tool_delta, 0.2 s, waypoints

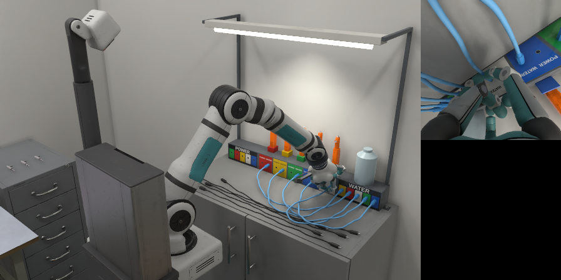R 431 822 1451, 37 82 43, 55 -57 61, 39, tips 0 28 100, 7 -16 143, 16 22 108, -16 22 108, -10 -20 145. Base. Camera 875, -1 39 92, 100 3 0

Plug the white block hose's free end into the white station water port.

R496517506497499499499t500500500i477519480m500500500l520522485
